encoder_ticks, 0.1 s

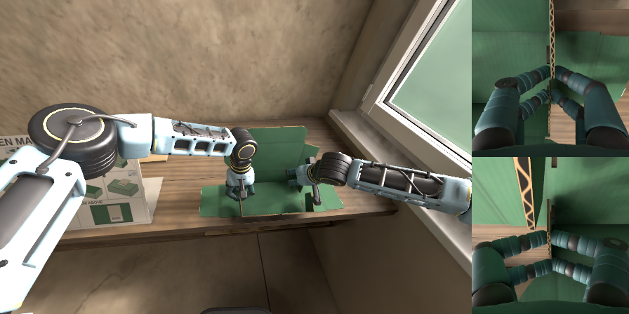R joints 81 64 -100 116 48 -58 -26, 527 -241 44, 54 3 -84, -5 100 0, 0, tips 19 -8 108, 19 6 108, -19 6 107, -19 -5 103. L joints 101 4 -117 80 108 -67 -18, 466 -22 43, -1 0 -100, -5 100 0, 0, tips 19 9 130, 19 -6 129, -19 -8 130, -19 7 130. Torso joints 648. Base. Head -1 45. Camera 133 -2 551, 71 -1 -71, -2 -100 0
2970,2772,915,3372,2598,1385,1751,0,19,-8,108,19,6,108,-19,6,107,-19,-5,103,3201,2098,712,2959,3272,1287,1840,0,19,9,130,19,-6,129,-19,-8,130,-19,7,130,648,0,0,2048,2034,2558

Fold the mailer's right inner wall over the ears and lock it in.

2965,2766,911,3362,2601,1389,1748,0,19,-5,106,19,1,104,-19,2,105,-19,-4,106,3204,2095,700,2973,3245,1311,1865,0,19,4,128,19,2,126,-19,1,126,-19,-4,125,648,0,0,2048,2034,2558
